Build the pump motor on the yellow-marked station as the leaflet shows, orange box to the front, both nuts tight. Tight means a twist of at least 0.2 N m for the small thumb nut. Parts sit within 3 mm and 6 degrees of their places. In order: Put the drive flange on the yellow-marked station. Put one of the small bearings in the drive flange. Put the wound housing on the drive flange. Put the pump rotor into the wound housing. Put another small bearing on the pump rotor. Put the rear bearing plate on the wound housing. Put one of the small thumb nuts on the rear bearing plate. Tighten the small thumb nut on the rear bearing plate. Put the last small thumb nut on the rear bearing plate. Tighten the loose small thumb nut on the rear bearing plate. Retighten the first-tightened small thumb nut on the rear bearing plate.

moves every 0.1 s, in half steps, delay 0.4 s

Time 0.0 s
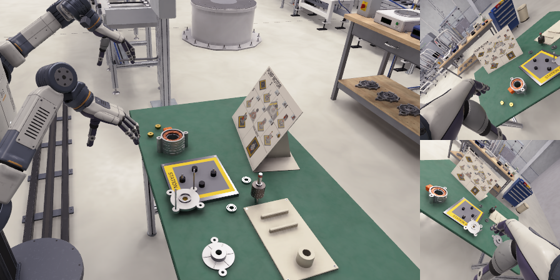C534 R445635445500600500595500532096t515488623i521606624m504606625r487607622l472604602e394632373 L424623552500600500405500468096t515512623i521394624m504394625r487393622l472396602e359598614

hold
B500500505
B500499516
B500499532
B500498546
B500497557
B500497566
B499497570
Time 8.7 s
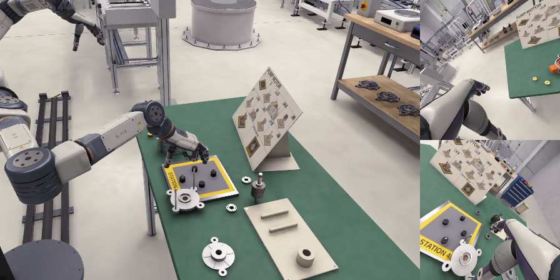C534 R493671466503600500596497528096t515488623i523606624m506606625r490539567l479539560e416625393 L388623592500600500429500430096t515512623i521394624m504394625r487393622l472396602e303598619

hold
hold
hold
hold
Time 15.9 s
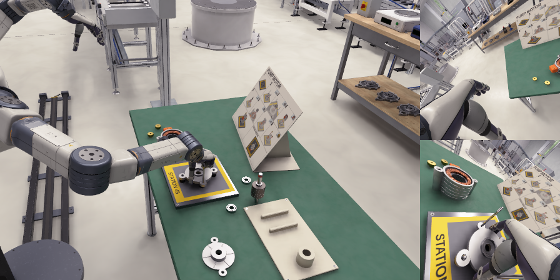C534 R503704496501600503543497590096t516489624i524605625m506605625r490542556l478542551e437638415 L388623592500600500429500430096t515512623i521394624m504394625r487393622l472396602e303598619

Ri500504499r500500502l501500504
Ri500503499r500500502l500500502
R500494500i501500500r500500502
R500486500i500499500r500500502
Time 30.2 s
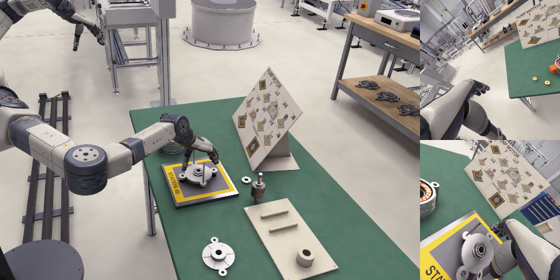C534 R503692495499600500583501556096t515489623i521606624m504606625r488604622l471598606e436636413 L388623592500600500429500430096t515512623i521394624m504394625r487393622l472396602e303598619

R484456532500516500500
R464454569500534500500e525502537
R446468598500550500500
R437476618498560499500
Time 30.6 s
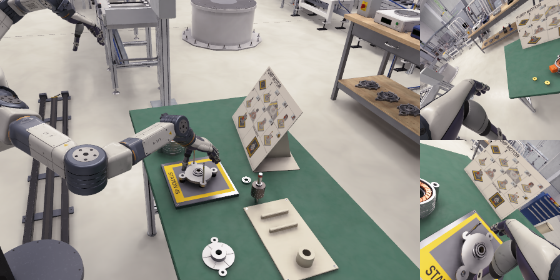C534 R503692495499600500583501556096t516488623i521606624m504606625r488606622l472604602e436636413 L388623592500600500429500430096t515512623i521394624m504394625r487393622l472396602e303598619

R437480623497564501500
R436482624498566499500
R434486623498566499500e537516669
R434496619498562499500e521510669
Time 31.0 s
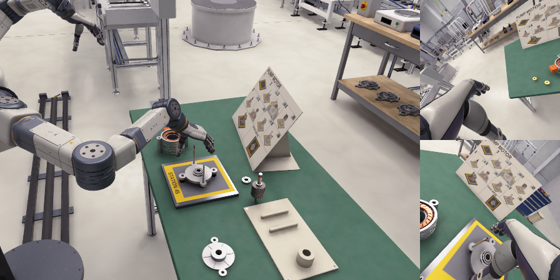C534 R496684507499600501593500537096t516488623i521606624m504606625r488606622l472604602e441637421 L388623591500600500429500430096t515512623i521394624m504394625r487393622l472396602e303598619

R440510608497556501500
R458532575497538501500
R480548537499520502500
R493550508
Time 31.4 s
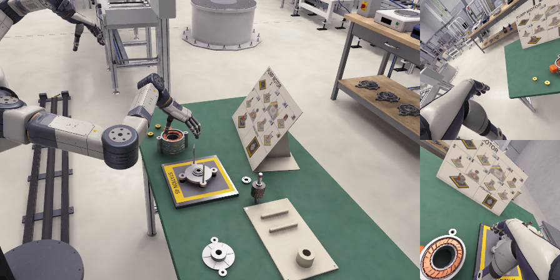C534 R484681531500600501600500494096t516488623i521606624m504606625r488606622l472604602e450641449 L388623592500600500429500430096t515512623i521394624m504394625r487393622l472396602e303598619

R498538499
R500522500
hold
hold
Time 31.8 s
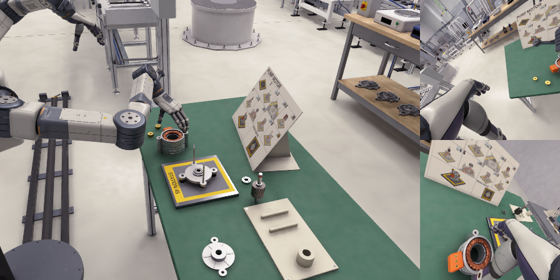C534 R475686547500600499594500466096t516488623i521606624m504606625r488606622l472604602e450645472 L388623592500600500429500430096t515512623i521394624m504394625r487393622l472396602e303598619

hold
hold
hold
R500512500501500498500
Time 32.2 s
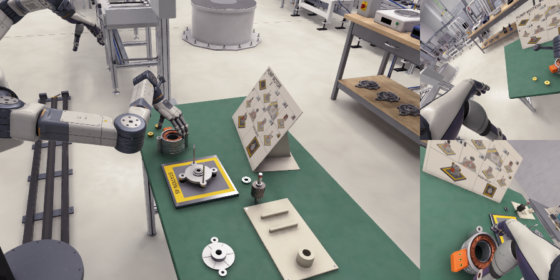C534 R475691547499600500594501465096t516488623i521606624m504606625r488606622l472604602e449648472 L388623592500600500429500430096t515512623i521394624m504394625r487393622l472396602e303598619

R500526500
R501532498
R501526498
R500518500
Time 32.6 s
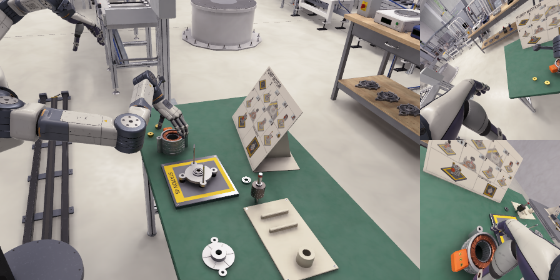C534 R475691547499600500594501465096t516488623i521606624m504606625r488606622l472604602e449648472 L388623592500600500429500430096t515512623i521394624m504394625r487393622l472396602e303598619

R500514500
R500508500
R500504500
hold
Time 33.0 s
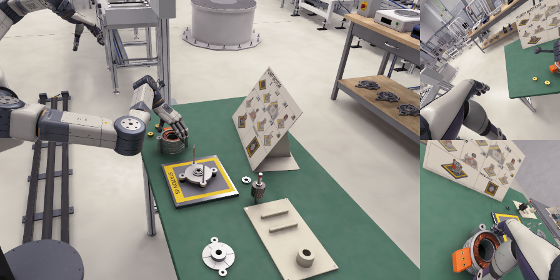C534 R475696546500600500594500465096t516488623i521606624m504606625r488606622l472604602e449650472 L388623592500600500429500430096t515512623i521394624m504394625r487393622l472396602e303598619

hold
hold
Rt499506501i500497501m500497500r500497500l500498501
Rt499517501i500488501m500488500r500488500l500492504
Rt500516501l500492504
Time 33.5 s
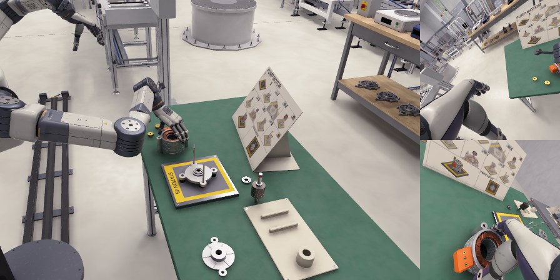C534 R475698547500600500594500465096t516488623i521606624m504606625r488606622l472604602e448651472 L388623592500600500429500430096t515512623i521394624m504394625r487393622l472396602e303598619

Rt500501501i500501500m500494500r499489500
Rt500513502i500495502m500497500r500499500l500499501
Rt500530501i499485503m500493501r500498500
Rt501545497i499477502m500490500r501497500
Rm500489500
Rt501542497m500488500r501495500
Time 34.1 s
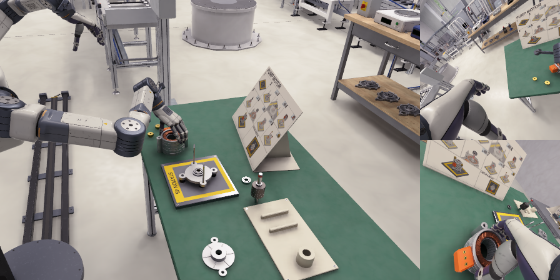C534 R475698547500600500594500466091t515495624i521601625m504601625r487596622l472596606e448651472 L388623592500600500429500430096t515512623i521394624m504394625r487393622l472396602e303598619

hold
Rt500541497
hold
R501496498
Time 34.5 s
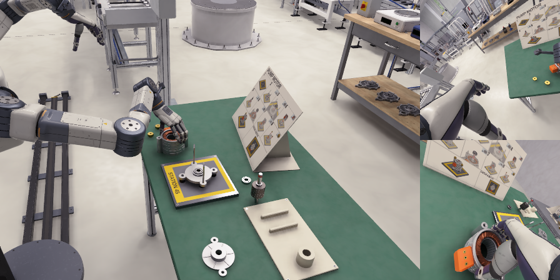C534 R475698547500600500594500466088t516497624i521600625m504601625r487596621l472597606e448651472 L388623592500600500429500430096t515512623i521394624m504394625r487393622l472396602e303598619

R501490498
R501480498
R501470498
R500456500
R498444503
R496426503e506468501
R497420501e506466501
R499414497501496498500t501542497i499479503m500489501e507458499
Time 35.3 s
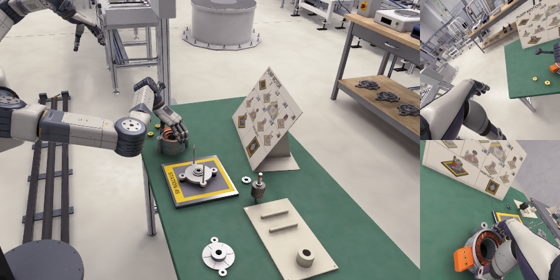C534 R475697546499600499594500465088t516497624i521600625m504601625r487596621l472597606e449651472 L389623592500600500429500430096t515512623i521394624m504394625r487393622l472396602e303598619

R501410489500492500500e510440487
R508408477500484500500e510438469
R515416465500472500500e508452445
R520434456500464500500e504468427
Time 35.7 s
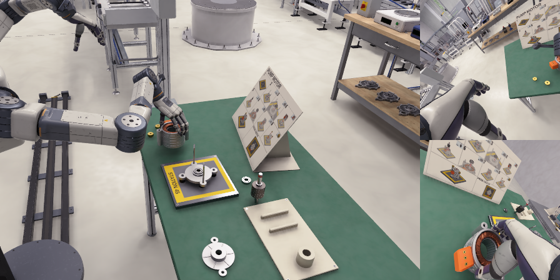C534 R475687547500600500594500466088t516497624i521600625m504601625r487596621l472597606e449646472 L388623592500600500429500430096t515512623i521394624m504394625r487393622l472396602e303598619

R523452451501460498500e500480418
R523466451500460500500e496490420
R523470451500460500500e492494420
R522468453500460500500
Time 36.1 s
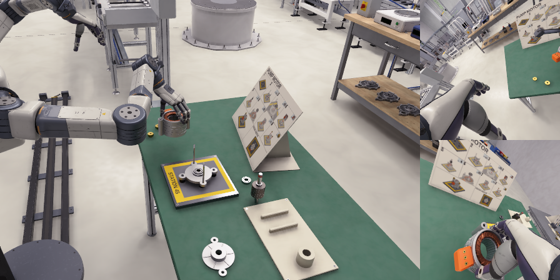C534 R477672543500600500597500476088t516498625i521601625m504601626r487596621l472597606e451636466 L388623592500600500429500430096t515512623i521394624m504394625r487393622l472396602e303598619

R521468450501460498500
R521470450502460501500
R523470451502460501500
R522470453500460500500
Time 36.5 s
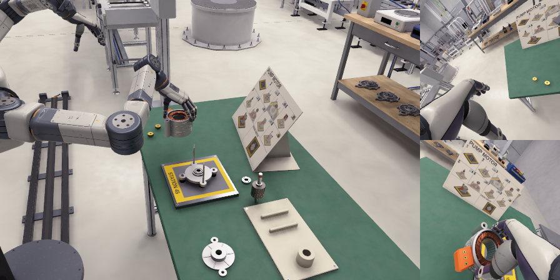C534 R483666533500600499600500504088t516498625i522601625m504601626r487596621l472597606e451634451 L389623592500600500429500430096t515512623i521394624m504394625r487393622l472396602e303598619

R520470452501460498500
R521468450501460498500
R521468450500460500500
R523470451500460500500
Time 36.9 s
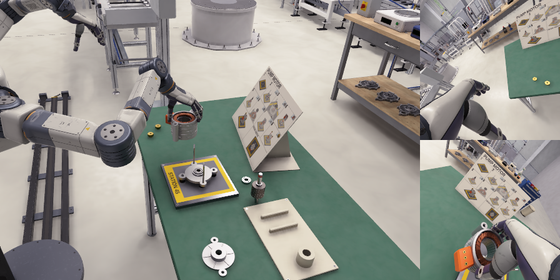C534 R488663524499600500595501532088t516498625i522601625m504601626r487596621l472597606e447633436 L388623592500600500429500430096t515512623i521394624m504394625r487393622l472396602e303598619

R522470453502460501500
R521472454500460500500
R519472453500462500500
R518472455501464498500
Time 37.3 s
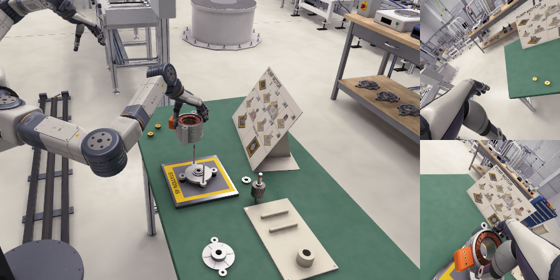C534 R493659514500600499582501557088t516498625i522601625m503601626r487596621l472597606e443632425 L388623592500600500429500430096t515512623i521394624m504394625r487393622l472396602e303598619

R516476459501466498500
R514484467501472498500
R510496474500478500500
R506504481500484500500
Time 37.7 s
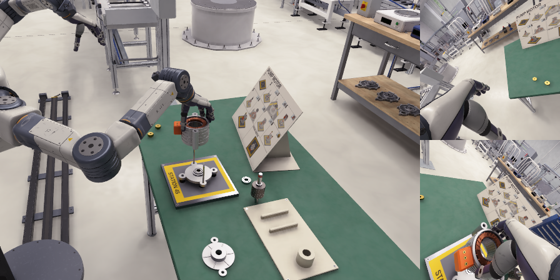C534 R498656505499600499563501577088t516498625i522601625m503601626r487596621l472597606e440632420 L389623592500600500429500430096t515512623i521394624m504394625r487393622l472396602e303598619

R500512488500490500500
R496516495
R494514499
R495508502
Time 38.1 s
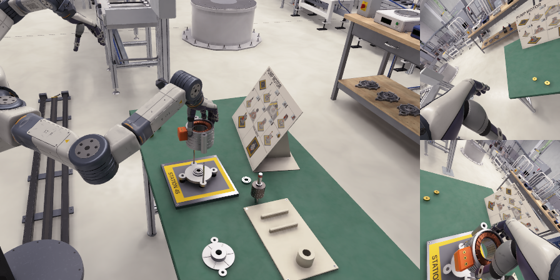C534 R502656498500600500547500588088t516498625i522601625m503601626r487596621l472597606e439632418 L389623592500600500429500430096t515512623i521394624m504394625r487393622l472396602e303598619

hold
R496490500498500499500t500541497m501488500r501494501
hold
hold
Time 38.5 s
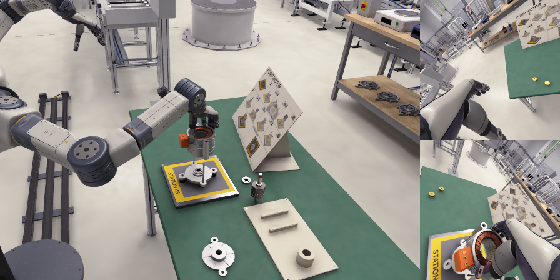C534 R502661496499600500543500590088t516498625i522600625m503601626r487596621l472597606e439632417 L389623592500600500429500430096t515512623i521394624m504394625r487393622l472396602e303598619

hold
hold
hold
R493482501
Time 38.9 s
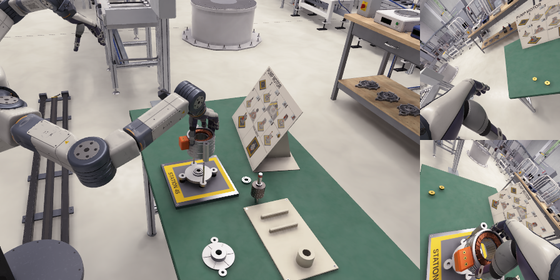C534 R503663496499600499543501590088t516498625i522600625m504601626r487597622l472597606e439633417 L389623592500600500429500430096t515512623i521394624m504394625r487393622l472396602e303598619

R491482500
R491482500
hold
hold
Ri497478503m501488500
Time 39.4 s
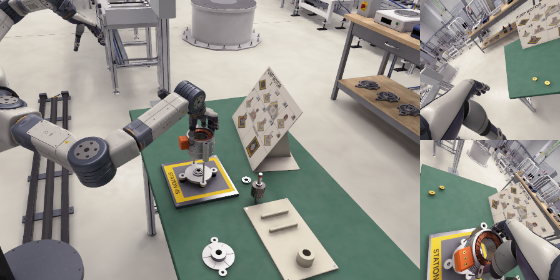C534 R502662496499600499543501590088t516498625i522600625m504601626r487597622l472597606e439633417 L389623592500600500429500430096t515512623i521394624m504394625r487393622l472396602e303598619

hold
R496494500500500500500
R493502501
R494510499
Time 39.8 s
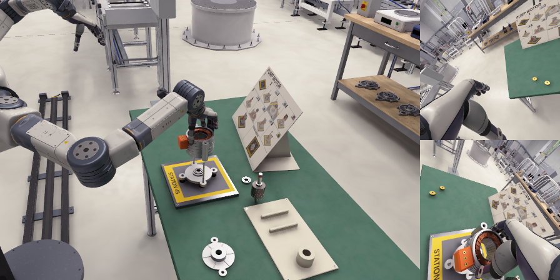C534 R502662496499600499543501590088t516498625i522600625m504601626r487597622l472597606e438633417 L389623592500600500429500430096t515512623i521394624m504394625r487393622l472396602e303598619

R496510500
R496508500
R495506502500500500500
R496500500
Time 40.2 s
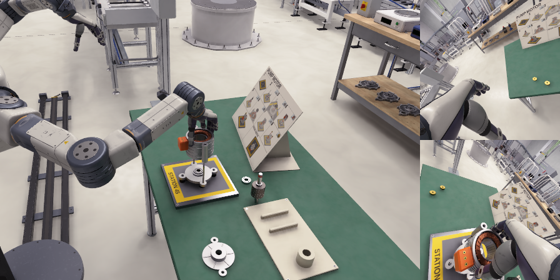C534 R502664496499600499543501590088t516498625i521601626m504601626r487596622l472597606e438633416 L389623592500600500429500430096t515512623i521394624m504394625r487393622l472396602e303598619

R498518499t503527489i501478494m500481497r500496500l501492503
Rt502517491i501481493m500482497r500496500l501483503
R501512498t499491504i502517498m499495500l500496501
Rt498482509i501514502m500497502r500496499l500496500
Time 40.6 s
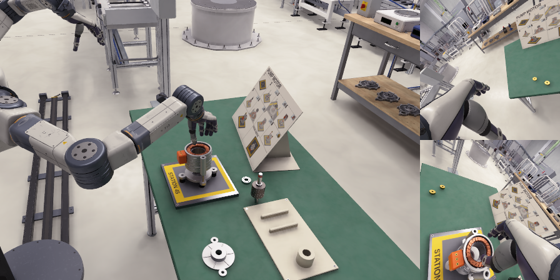C534 R501665496500600500543500590039t515532623i519581628m504591626r488591622l472597606e438633416 L388622592500600500429500430096t515512623i521394624m504394625r487393622l472396602e303598619

Rt498485507i501499501r500496499l500497500
Rt499497502i500495500m500495501r500495500
Rt500503500i500494500m500495500r500495500l500496500
Ri500494500m500494500r500495500l500497500
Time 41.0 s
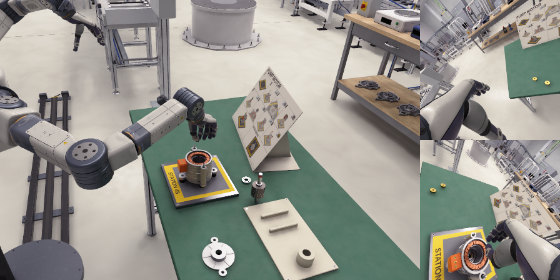C534 R501668496499600499543501590021t516542621i520577625m504577624r488587622l472586609e438633416 L388623592500600500429500430096t515512623i521394624m504394625r487393622l472396602e303598619

Rt500503500i500494500m500494500r500495500l500496500
Rt500489500i500501500m500502500r500492500l500495500
Rt500474500i500516500m500515500r500506500l500508500
Rt500464500i500527500m500526500r500517501l500517498
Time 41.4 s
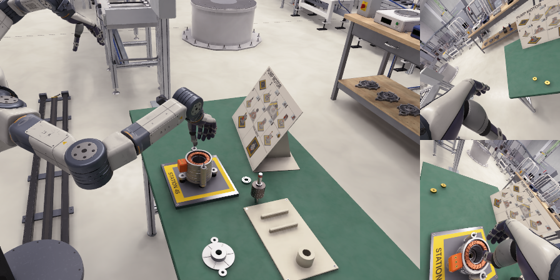C534 R501668496499600499543501590022t515534624i521572626m504571626r488581621l473580609e438633415 L388623592500600500429500430096t515512623i521394624m504394625r487393622l472396602e303598619

Rt500464498i500532498m500533499r500526501l500523494
Rt500476498r500520499l500514495
Rm500512499r500512499l500510495
Rr500506499
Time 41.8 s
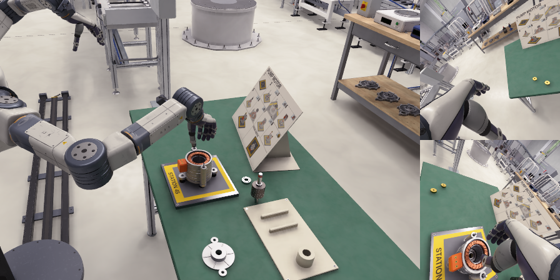C534 R501668496499600499543501590045t515518625i521579626m504578626r488580622l472583610e438633415 L388623592500600500429500430096t515512623i521394624m504394625r487393622l472396602e303598619

hold
R500498500
R500486500r500501500
R500474500
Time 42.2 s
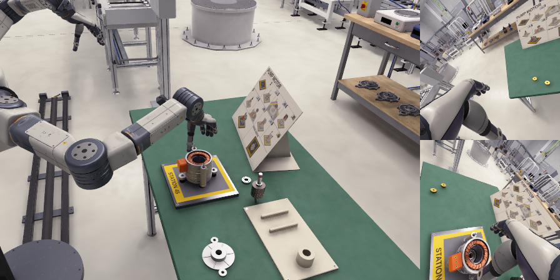C534 R501668496499600499543501590096t515488623i521605624m504606625r488605622l472603603e438633415 L388623592500600500429500430096t515512623i521394624m504394625r487393622l472396602e303598619

R500466500
R500466500
R500478500
hold
hold
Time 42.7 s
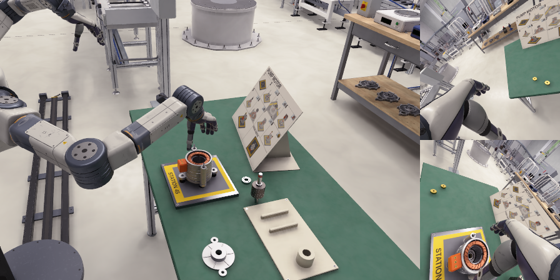C534 R501665496499600499543501590096t515488623i521606624m504606625r488607622l472604602e438633416 L388623592500600500429500430096t515512623i521394624m504394625r487393622l472396602e303598619

R500500500
hold
R502502501
R504504500
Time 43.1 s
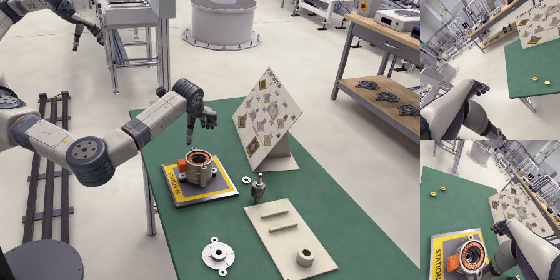C534 R501661496499600499543501590096t515488623i521606624m504606625r488607622l472604602e438633417 L388623592500600500429500430096t515512623i521394624m504394625r487393622l472396602e303598619

hold
hold
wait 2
Ri499500500m500492500r500497500
Ri497500500m500470494r500475500l500490505
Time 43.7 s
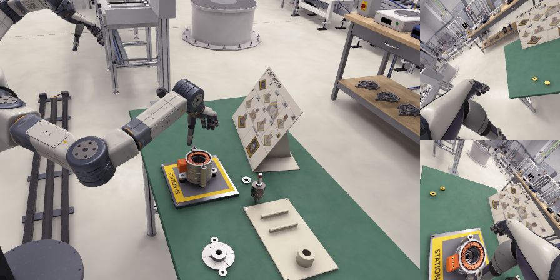C534 R501661496499600499543501590096t515488623i521606624m504606625r488607622l472604602e439633417 L388623592500600500429500430096t515512623i521394624m504394625r487393622l472396602e303598619

Ri495500500m501448474r501445484l503461505
Rm502451454r502442459l507439483
Ri497500500m501472458r502464447l506450456
Rm501492478r501490466l503478455
Rm501498493r501499486l500497477
Rr500500496l500501493
